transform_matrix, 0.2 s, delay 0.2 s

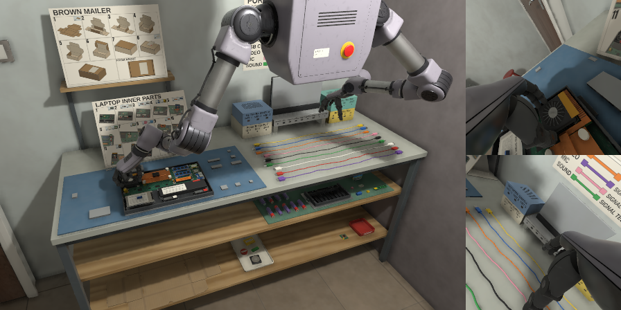R 320 -370 173, 0 0 -100, 97 25 0, 96, tips 15 -12 123, 26 105 124, 5 106 125, -16 106 122, -40 102 103. L 293 595 44, 0 -2 -100, -1 -100 2, 54, tips 14 -11 124, 23 -79 125, 5 -80 125, -12 -43 56, -28 -40 51. Base. Camera -858 607 814, 80 -32 -52, -37 -93 0
right matrix: -0.246 0.969 0.002 0.320 0.969 0.246 0.001 -0.370 0.001 0.003 -1.000 0.173; gripper: 0.096; thumb: 0.015 -0.012 0.123; index: 0.026 0.105 0.124; middle: 0.005 0.106 0.125; ring: -0.016 0.106 0.122; little: -0.040 0.102 0.103
left matrix: 1.000 -0.010 0.002 0.293 -0.010 -1.000 -0.016 0.595 0.002 0.016 -1.000 0.044; gripper: 0.054; thumb: 0.014 -0.011 0.124; index: 0.023 -0.079 0.125; middle: 0.005 -0.080 0.125; ring: -0.012 -0.043 0.056; little: -0.028 -0.040 0.051
base: 0.000 0.000 0.000

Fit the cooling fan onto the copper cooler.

right matrix: -0.246 0.969 0.002 0.320 0.969 0.246 0.002 -0.370 0.001 0.003 -1.000 0.173
left matrix: 1.000 -0.010 0.002 0.293 -0.010 -1.000 -0.016 0.596 0.002 0.016 -1.000 0.044; gripper: 0.057; thumb: 0.015 -0.009 0.124; index: 0.023 -0.081 0.125; middle: 0.005 -0.082 0.125; ring: -0.012 -0.041 0.056; little: -0.028 -0.038 0.051
